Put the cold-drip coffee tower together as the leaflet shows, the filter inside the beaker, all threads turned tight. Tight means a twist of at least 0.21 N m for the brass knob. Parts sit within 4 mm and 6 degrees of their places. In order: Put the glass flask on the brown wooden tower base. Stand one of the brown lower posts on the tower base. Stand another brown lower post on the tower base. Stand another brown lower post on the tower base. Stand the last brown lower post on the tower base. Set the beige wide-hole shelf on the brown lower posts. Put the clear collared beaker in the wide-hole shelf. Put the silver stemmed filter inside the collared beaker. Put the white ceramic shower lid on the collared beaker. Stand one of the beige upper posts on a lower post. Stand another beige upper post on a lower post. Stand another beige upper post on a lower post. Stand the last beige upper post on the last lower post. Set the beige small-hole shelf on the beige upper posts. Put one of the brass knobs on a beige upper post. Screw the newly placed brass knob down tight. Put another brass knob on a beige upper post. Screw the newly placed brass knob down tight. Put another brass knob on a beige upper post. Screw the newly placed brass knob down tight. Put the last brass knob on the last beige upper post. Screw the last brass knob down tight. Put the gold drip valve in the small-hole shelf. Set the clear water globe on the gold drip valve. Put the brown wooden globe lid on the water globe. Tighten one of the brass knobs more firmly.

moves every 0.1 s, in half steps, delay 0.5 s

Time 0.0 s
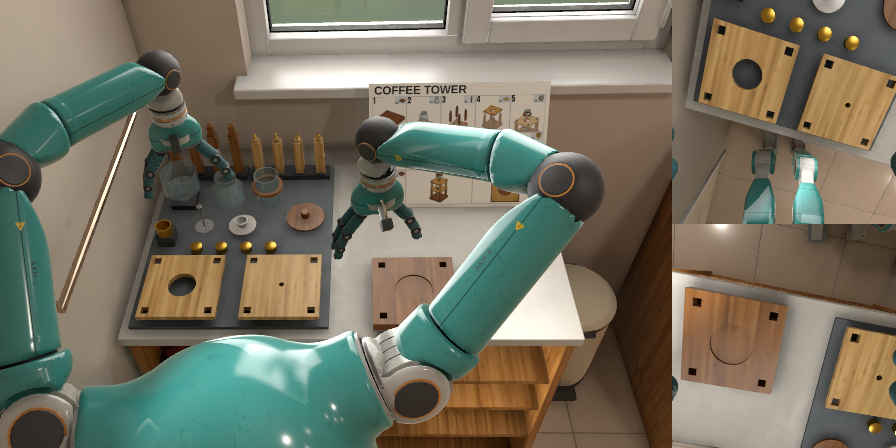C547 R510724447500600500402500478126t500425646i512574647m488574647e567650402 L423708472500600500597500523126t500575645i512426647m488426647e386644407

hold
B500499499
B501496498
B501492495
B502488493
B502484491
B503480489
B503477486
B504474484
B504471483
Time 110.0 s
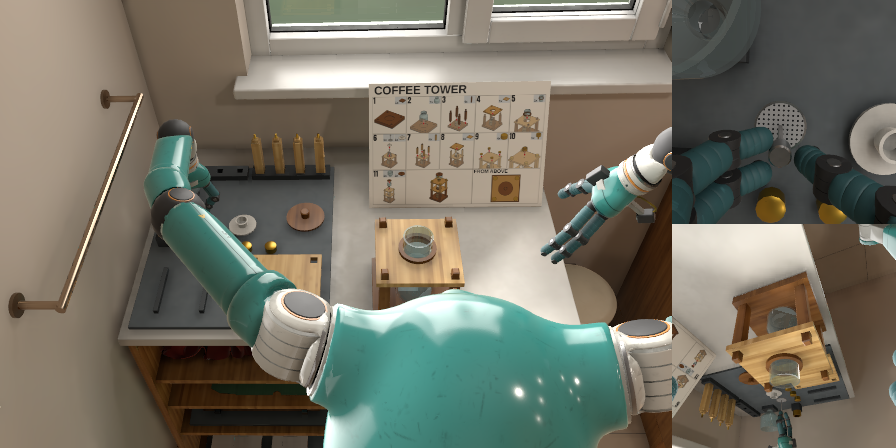C547 R588711444449584519465500406126t500425646i512574647m488574647e674688390 L408774518500599510600500499011t500514646i512486647m488486646e426700441

Lt500493498i500505499m500502499
Lt500494498i500504499m500500499
Li500505498
Li500506498m500501499
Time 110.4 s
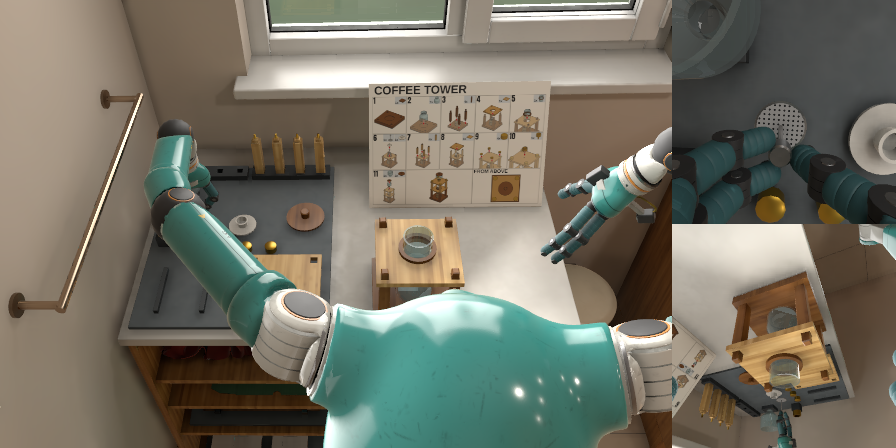C547 R588711444449584519465500406126t500425646i512574647m488574647e674688390 L408774518500599510600500499006t500512646i512486647m488492647e426700441

hold
Lm500501500
hold
L500496500t500494498i500507498m500502500
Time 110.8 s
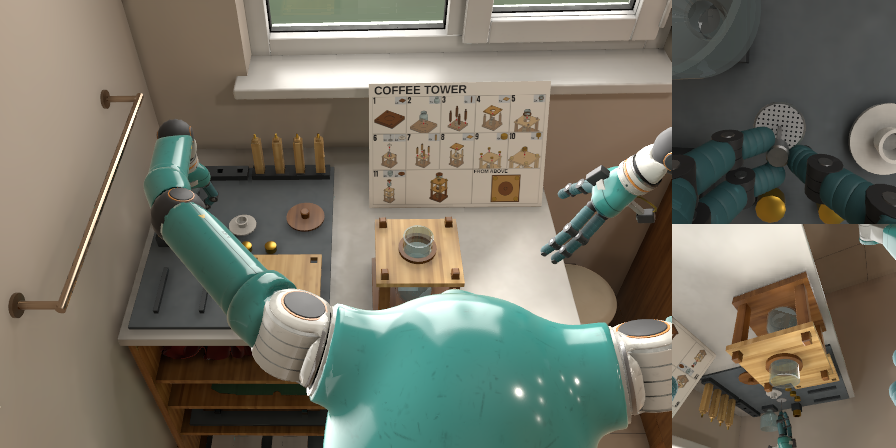C547 R588711444449584519465500406126t500425646i512574647m488574647e674688390 L408774518500599510600500499003t500510646i512486647m488494646e426700441

L500480500m500502499
L504460500i500508497
L522450494t500494497
L544450489497500501500i500509497m500501500
L567450481496500500500e484452484
L585450478
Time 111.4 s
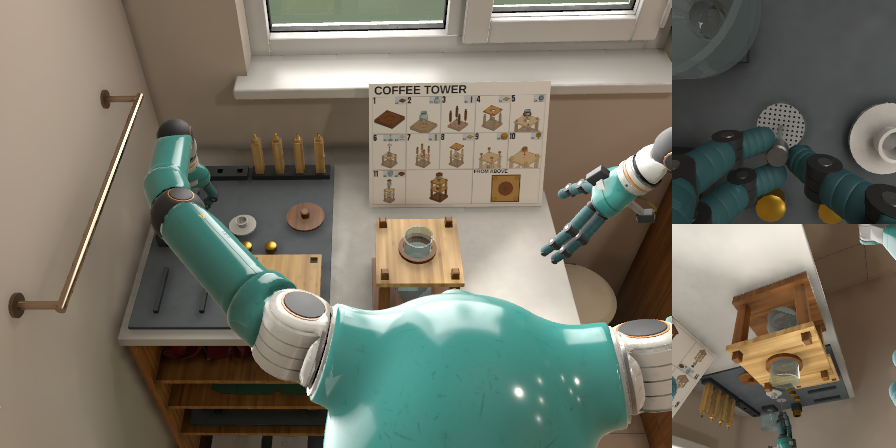C547 R588711444449584519465500406126t500425646i512574647m488574647e674688390 L408773518500599510600500499002t500509646i512486647m488495645e426700441

L593454471497500498500i500510497m500501500
L596458471t500493497i500510496m500502499
L599460470i500511496
L598462467497500501500
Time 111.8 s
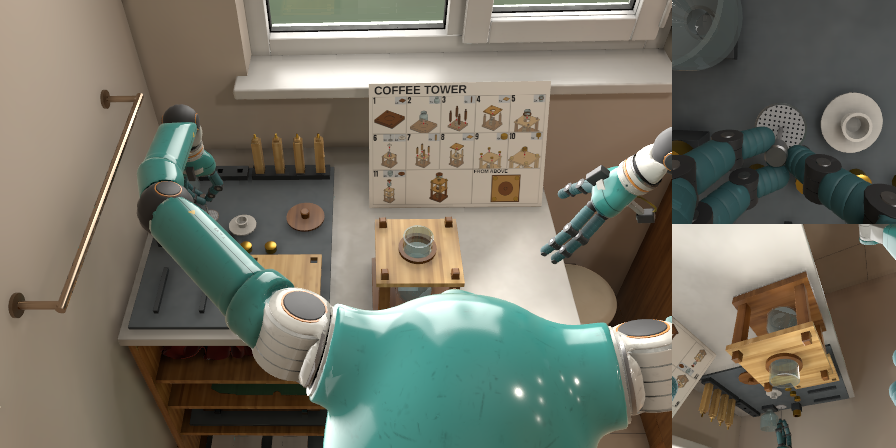C547 R588711444449584519465500406126t500425646i512574647m488574647e674688390 L415763517500600509600500499001t500509645i512486647m488496645e423693438

L599462466i500510496
L597462465498502499500
L595462461e516474509
L596460459498500499500
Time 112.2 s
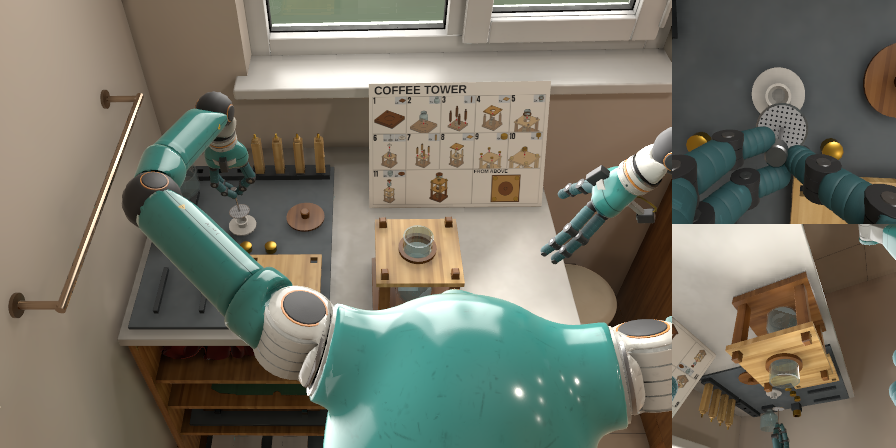C547 R588711444449584519465500406126t500425646i512574647m488574647e674688390 L435753511500600508600500499000t500509645i512486647m488497645e420684435

L594460458
L593460457
L592458454
L591458452
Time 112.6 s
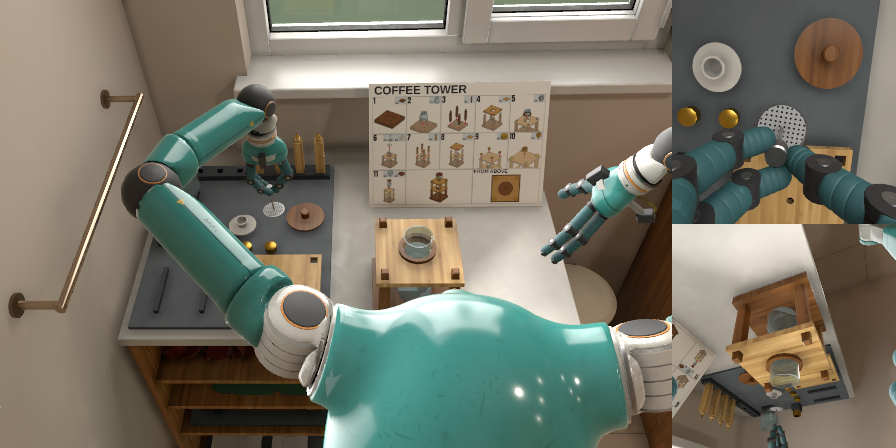C547 R588711444449584519465500406126t500425646i512574647m488574647e674688391 L457745504500600507600500498000t500509645i512487647m488498644e421679434

L589460451500500500500e534472518
L589460451e540470519
L589462451502500501500e545472522
L592464450e551474523
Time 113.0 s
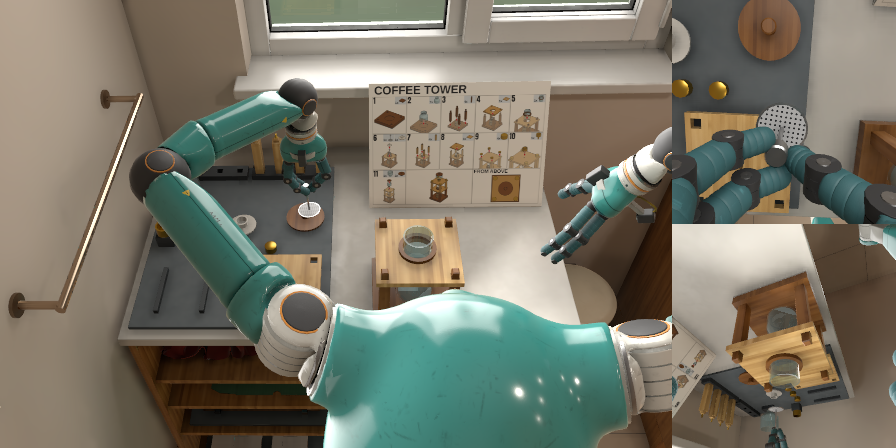C547 R588711444449584519465500406126t500425646i512574647m488574647e674688391 L478736495500600507600500499000t500509645i512487647m488498644e425674437

L593474448e557476525
L593476448503500499500
L591488447503500499500
L586494449503500499500
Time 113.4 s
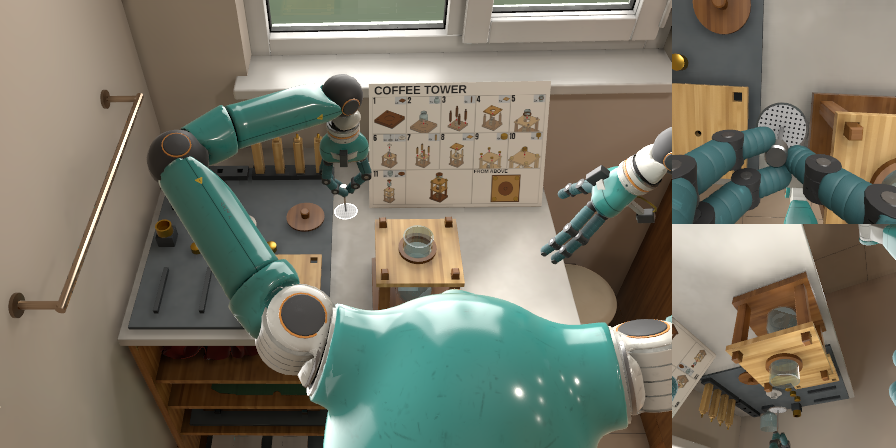C547 R588711444449584519465500406126t500425646i512574647m488574647e674688391 L498727485500600508600500499000t500509645i512487647m488498644e433668441

L568504459503500499500
L547510472
L524508486
Lt500494498i500511496
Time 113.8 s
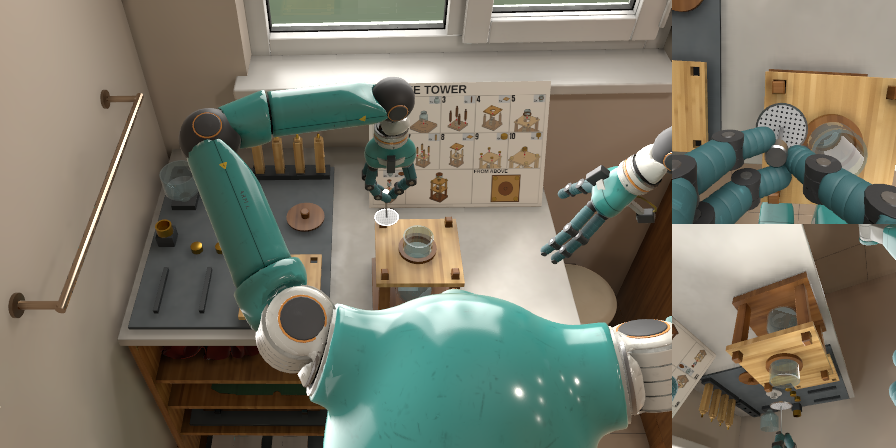C547 R588711444449584519465500406126t500425646i512574647m488574647e674688390 L518721474500600510600500499000t500509645i512487647m488498644e445662446

hold
hold
hold
L498514499502502504500
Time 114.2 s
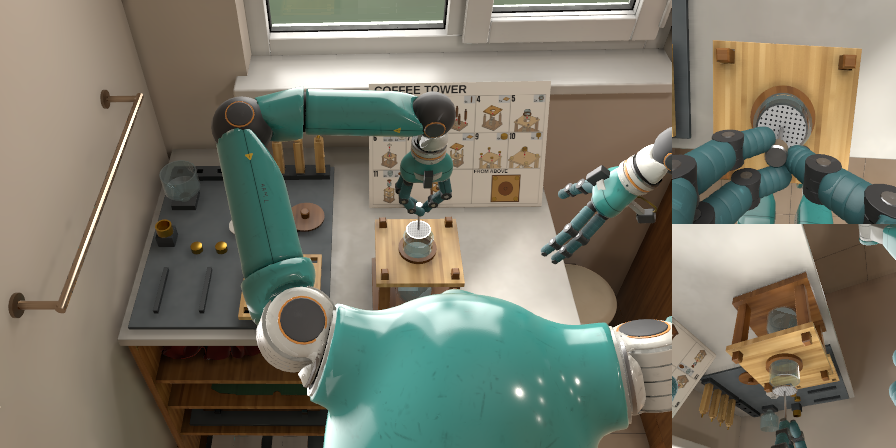C547 R589711444449584519465500406126t500425646i512574647m488574647e674688391 L532722466500599511600501499000t500509645i512487647m488498644e457660450

L498526499504502505500
L498530499502502504500
L498528499
L500532500
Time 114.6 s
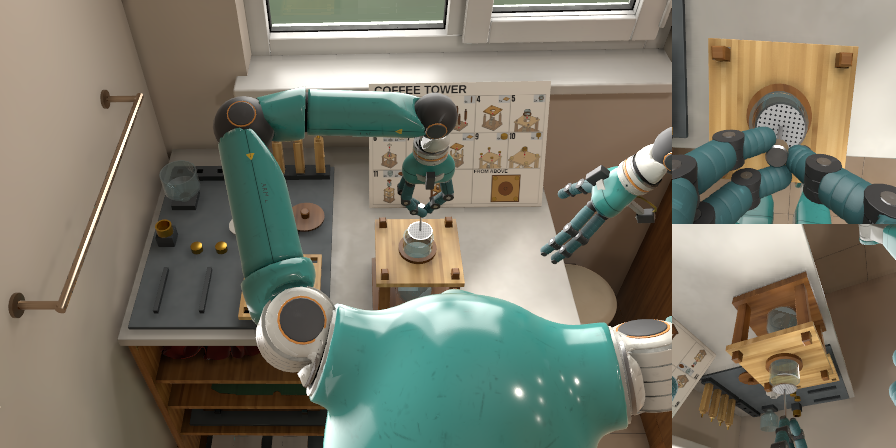C547 R588711444449584519465500406126t500425646i512574647m488574647e674688390 L532722466500599511600500499000t500509646i512487647m488498644e458661451

L500538500e501512505
L500544500
L500546500
L498542499
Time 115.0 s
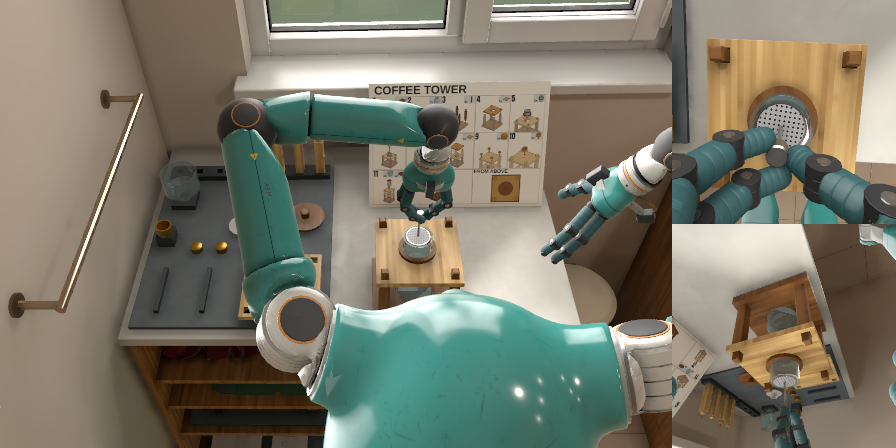C547 R588711444449584519465500406126t500425646i512574647m488574647e674688390 L532727466497599513600503498000t500509646i512487647m488498644e459662452

L500534500
L500526500
L500520500
L500510500
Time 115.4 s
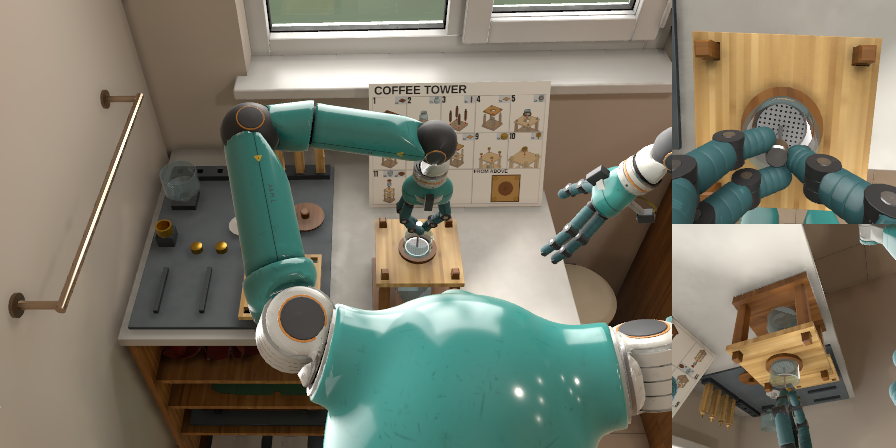C547 R588711444449584519465500406126t500425646i512574647m488574647e674688390 L532736466497599513600503498000t500509646i512487647m488498644e460665453

L500504500
hold
hold
L500496500t500497499i500506498
